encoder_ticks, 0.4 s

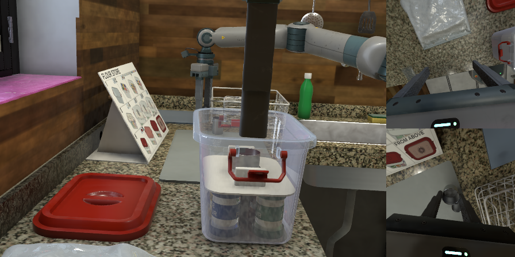R joints 107 57 -112 68 -79 86 -147, 664 -562 110, 0 0 -100, -41 -91 0, 49. L joints 148 72 -125 95 -72 109 -159, 481 554 310, 0 0 -100, 0 -100 0, 128. Torso joints 629. Base. Camera 485 1005 392, 13 -96 -23, -99 -14 4
3262,2696,775,2820,1152,3026,376,49,3729,2863,628,3126,1231,3291,238,128,629,0,0,2048

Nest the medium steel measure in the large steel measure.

3343,2687,786,2960,1170,3088,523,39,3729,2863,628,3125,1231,3291,237,128,628,0,0,2048
